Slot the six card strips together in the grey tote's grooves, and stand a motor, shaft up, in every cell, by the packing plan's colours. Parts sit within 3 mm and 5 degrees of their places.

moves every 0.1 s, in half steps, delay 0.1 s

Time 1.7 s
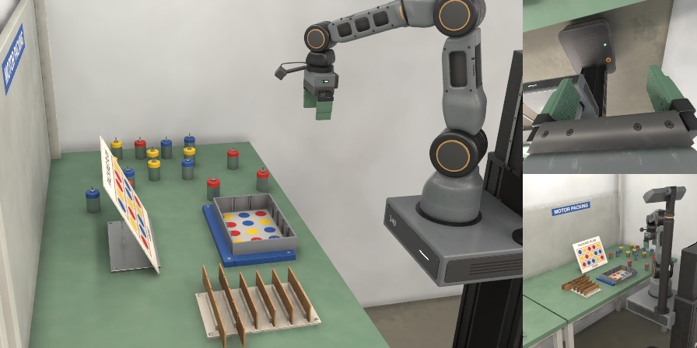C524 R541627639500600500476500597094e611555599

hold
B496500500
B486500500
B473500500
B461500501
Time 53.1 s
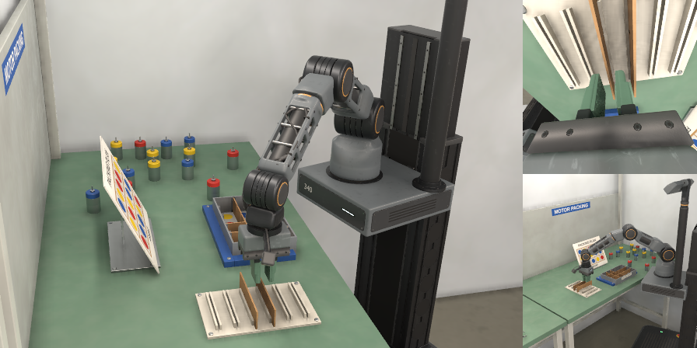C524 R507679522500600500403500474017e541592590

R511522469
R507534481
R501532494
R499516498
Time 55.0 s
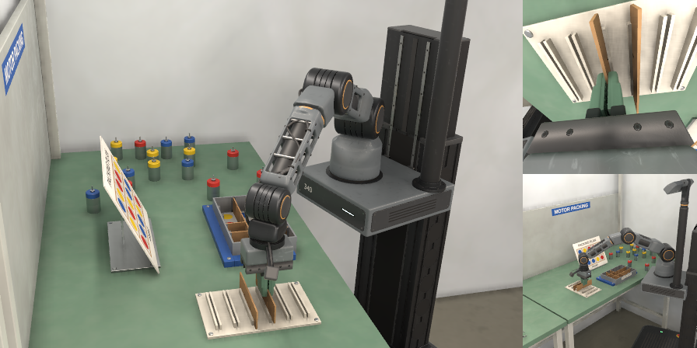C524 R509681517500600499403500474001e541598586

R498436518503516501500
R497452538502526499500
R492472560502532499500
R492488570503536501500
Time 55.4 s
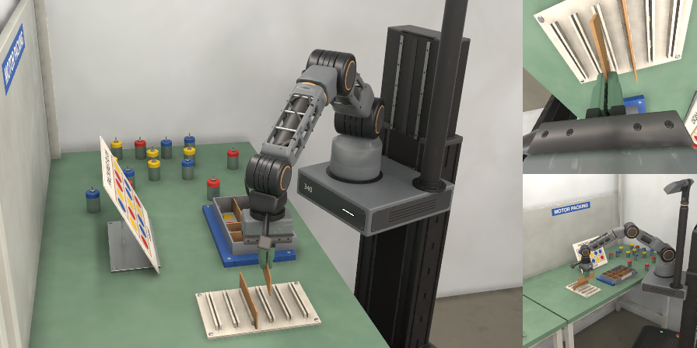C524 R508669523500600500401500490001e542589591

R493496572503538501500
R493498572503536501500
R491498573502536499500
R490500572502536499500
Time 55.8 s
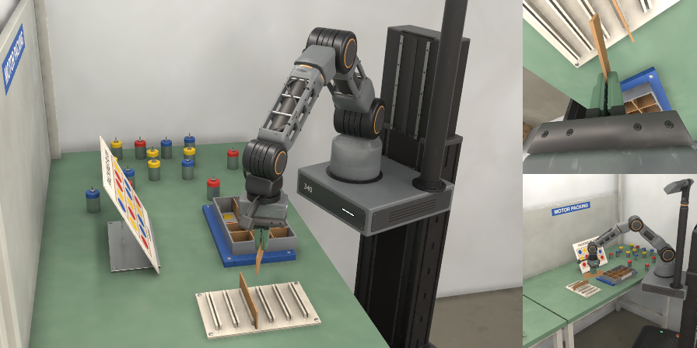C524 R506668539500600501402500518001e542578601

R491500573504536499500
R493498572504536499500
R493498572502536499500
R493500572502536499500
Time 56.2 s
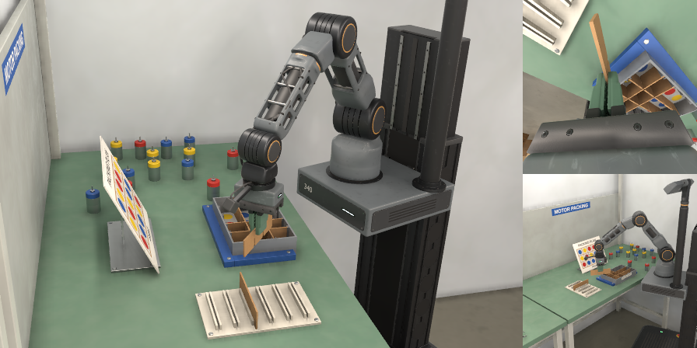C524 R505668553501600503409500541001e543571609

R493500572503536498500
R492498570503536498500
R490498572502536499500
R491500573502536499500
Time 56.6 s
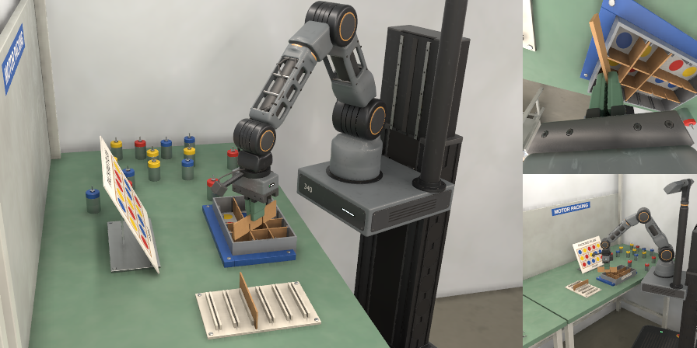C524 R503668571504600503426500568001e543566618

R493500572502536499500
R493500572502536499500
R492500570502536499500
R492500570503536498500
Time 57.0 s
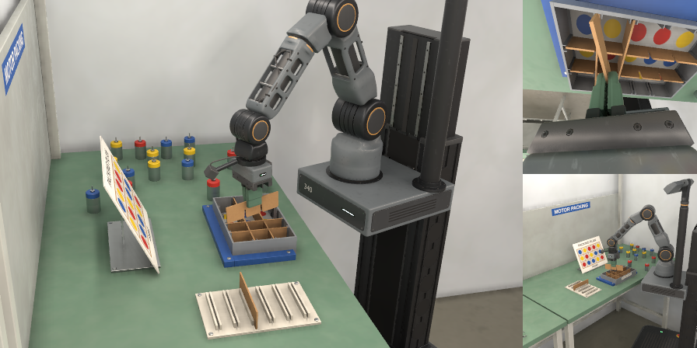C524 R501668588506600503448501586001e544562626

R493502569503536498500
R496512558502530499500
R494520542500524500500
R497516521
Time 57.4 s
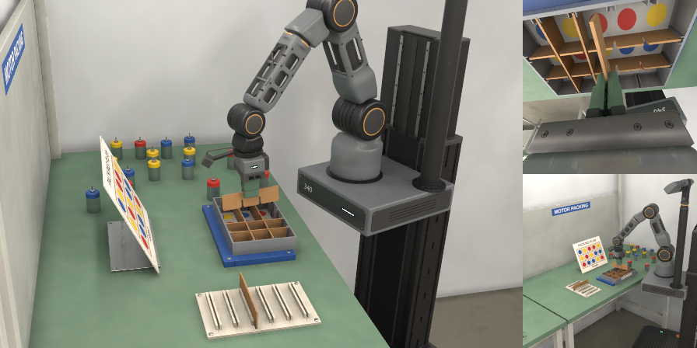C524 R499670601507600502471500596001e544560632

R499506506502504499500
hold
hold
R500506500
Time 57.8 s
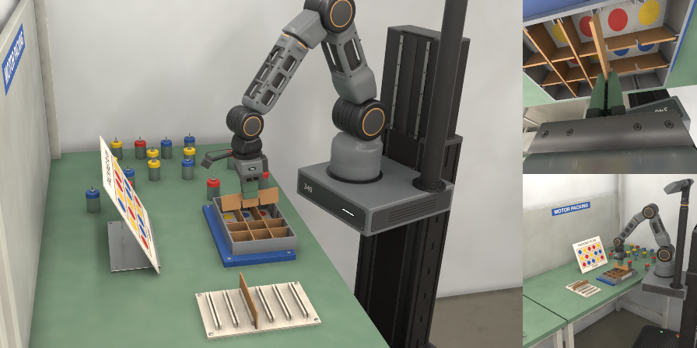C524 R499672603508600502475500597001e543561633

R500512500499500498500
R500516500
R500514500
R500510500
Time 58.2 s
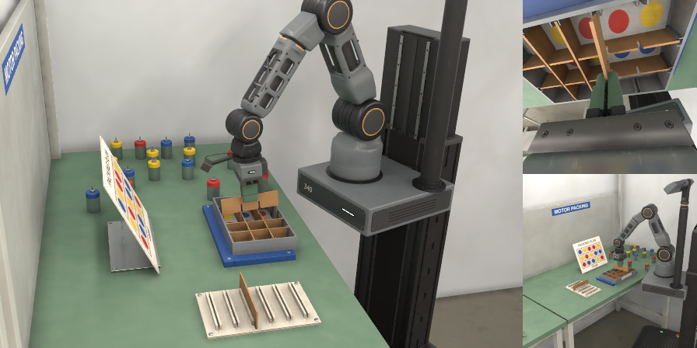C524 R499674603509600502475500597001e541562632

R494508499501500502500
R497510499500500507500
R500512500498500511500
R503520501496500512500
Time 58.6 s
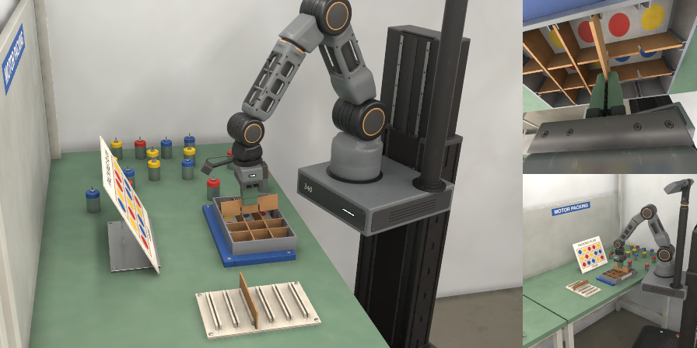C524 R499677603505600502475500597001e541562631

R503526501498500508500
R503532501499500503500
R501534502
R500530500
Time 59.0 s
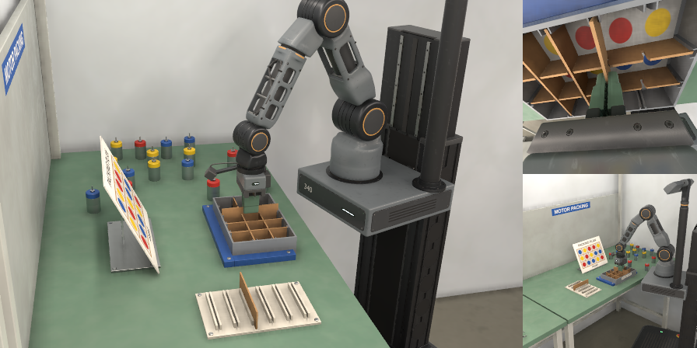C524 R499683603501600500475500597001e539563630

R500522500500500500516
R500510500
hold
hold
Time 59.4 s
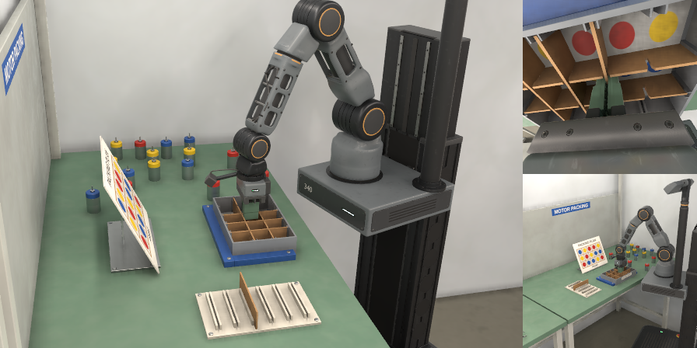C524 R499686603500600500475500597002e536565628

R500502500
hold
hold
hold
R500470500500498500500
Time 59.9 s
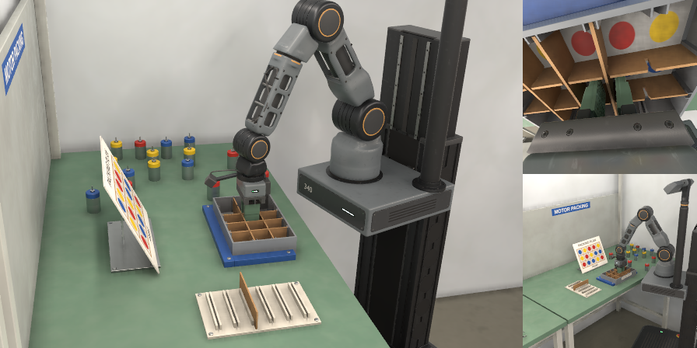C524 R499687603500600500475500597017e536566627

R498444494500492500500
R501442476500480500500
R499456452500470500500
R499472438500464500500
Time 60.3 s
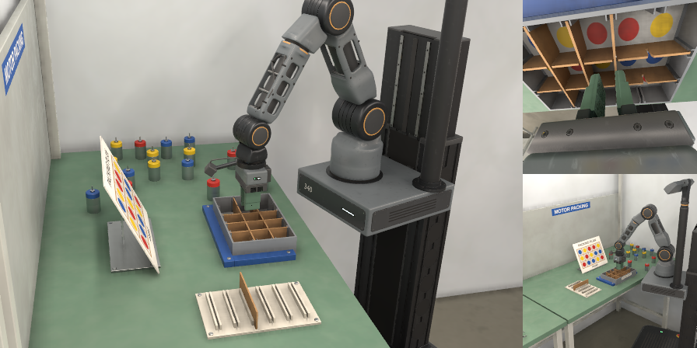C524 R499676599500600500465500594017e542562630

R499484431500462500500
R498494429500462500500
R499500426500462500500
R499502426499462498500
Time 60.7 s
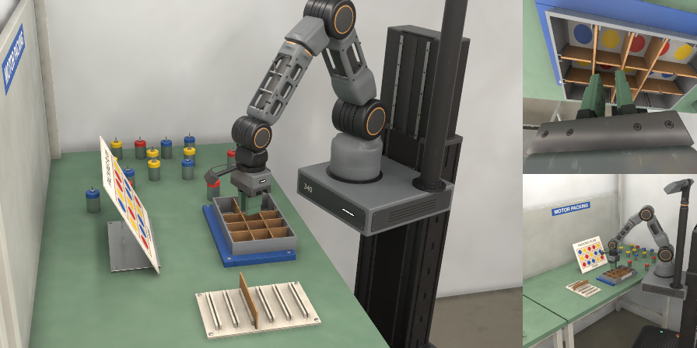C524 R499673584500600501439499580017e543563625

R500500428499462498500
R498500429498462501500
R498500429498462501500
R499502426500462500500
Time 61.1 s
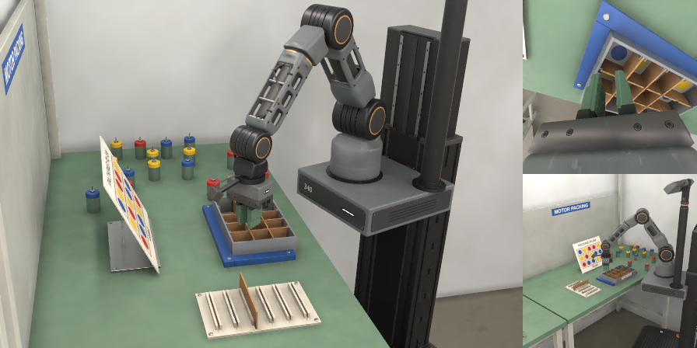C524 R499673568500600500419500558017e541568617

R499502426499464498500
R500500428499464498500
R498500429498462501500
R499502426498462501500
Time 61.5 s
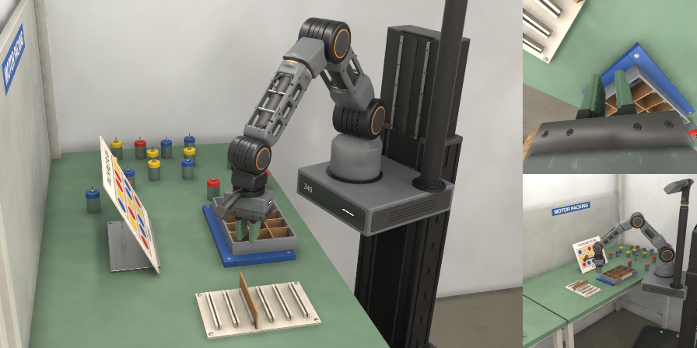C524 R499673551500600500406500533017e539574608

R499502426500462500500
R498500429500464500500
R500500428497464499500
R500504428497462499500
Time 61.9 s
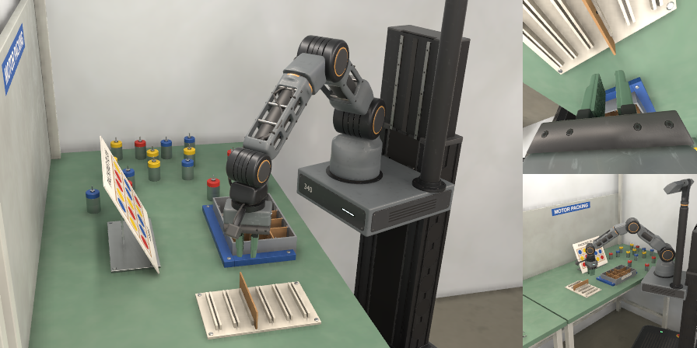C524 R499673537500600501400500508017e538583599

R499510431500462500500
R499522445500468500500
R499530462498476501500
R499522481498486501500
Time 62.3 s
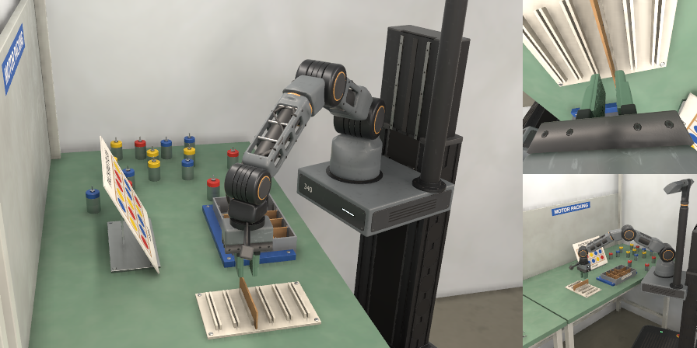C524 R499677522501600500402501478017e537594590

hold
R500500500
hold
R499500496
R504506481
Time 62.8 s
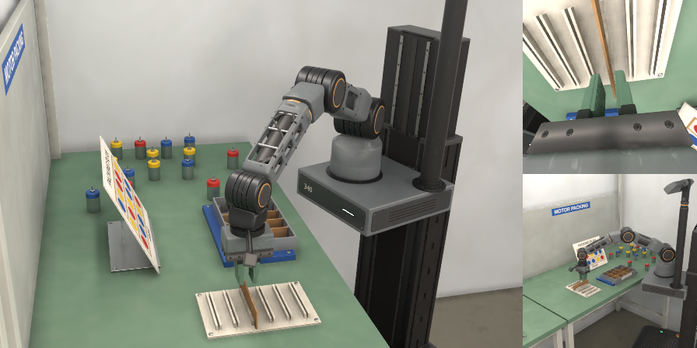C524 R499678520500600500403500474017e536598588

R508516468
R507530474
R504536488
R501524497
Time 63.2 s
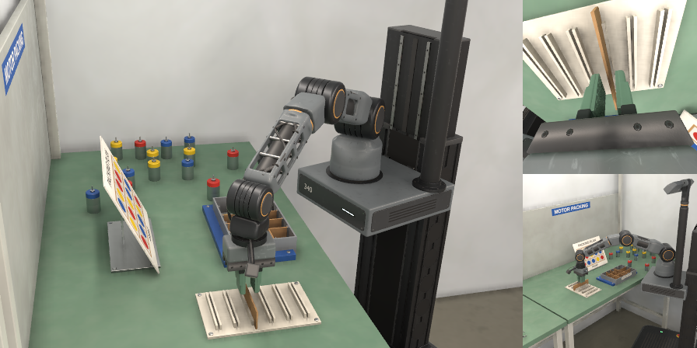C524 R500682515500600500403500474017e536604585

R500508500
hold
R498500501500502500482
hold
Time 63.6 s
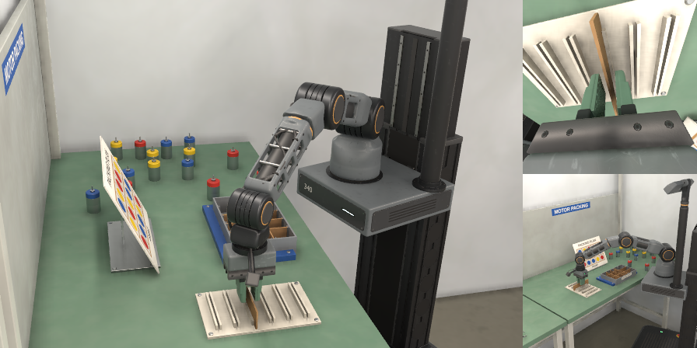C524 R500685514500600500403500474017e536606585

hold
hold
hold
hold
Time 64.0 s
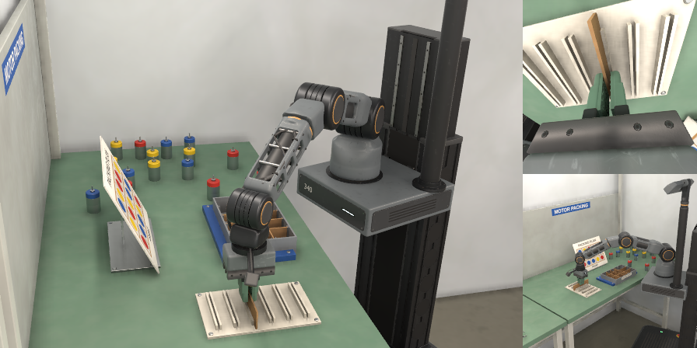C524 R500685514500600500403500475003e536606585

hold
hold
R500472500
R500442500
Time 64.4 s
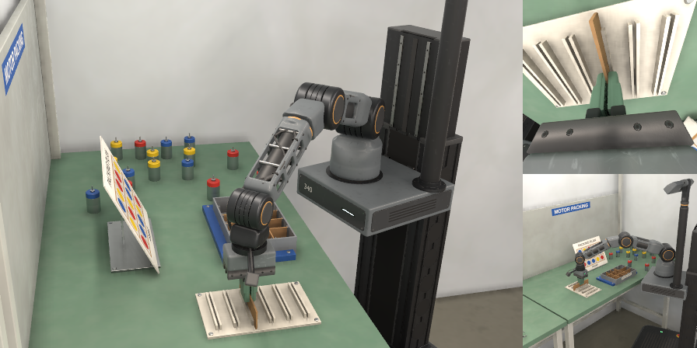C524 R500685515500600500403500475001e536606585

R498430508500506500500
R499438520500514500500
R498456547502524499500
R497472572503534501500
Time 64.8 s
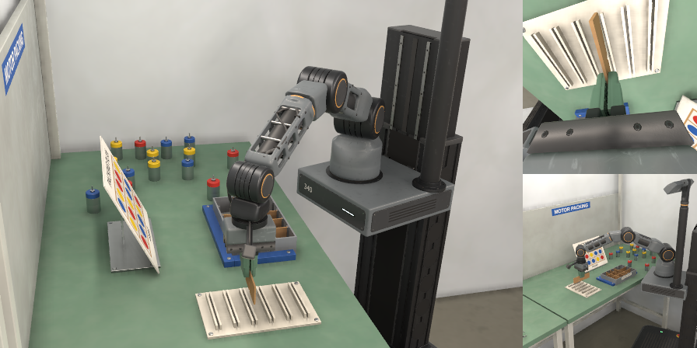C524 R500672517500600500402500480001e537598588

R497486582503538501500
R498496583503536501500
R498500583503536498500
R496498584503536498500
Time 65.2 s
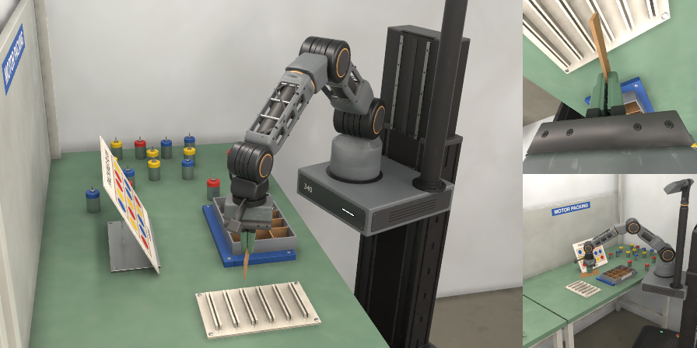C524 R499668534500600501400500507001e539583598

R496498584503536501500
R496500584503538501500
R496500584503538498500
R498498583503536498500
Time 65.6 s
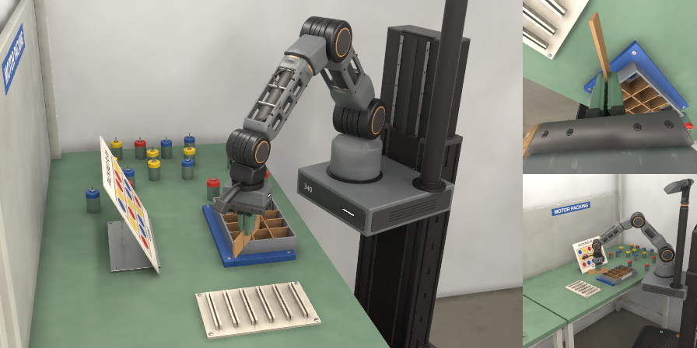C524 R498669555501600503408500539001e540574608

R498498583502536499500
R498498583502536499500
R497500582503536498500
R498500583503536498500
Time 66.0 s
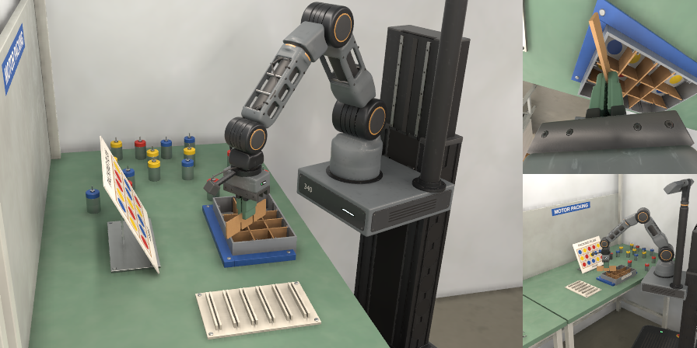C524 R498668573503600503422501563001e541567618

R496498584502538499500
R496498584502538499500
R498500583503536498500
R498500583503536498500
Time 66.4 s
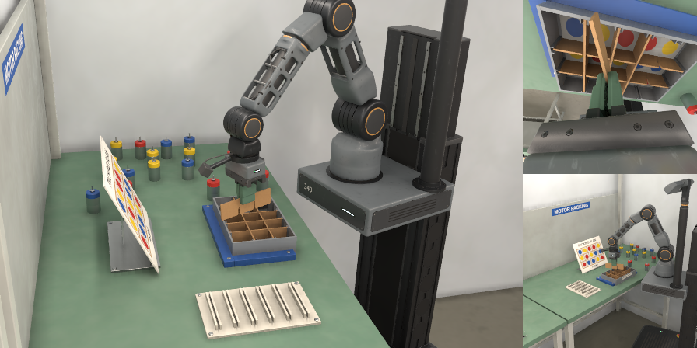C524 R497668592506600503443501582001e543562628

R496500584502536499500
R497502582502536499500
R498512566502530499500
R498522544502522499500
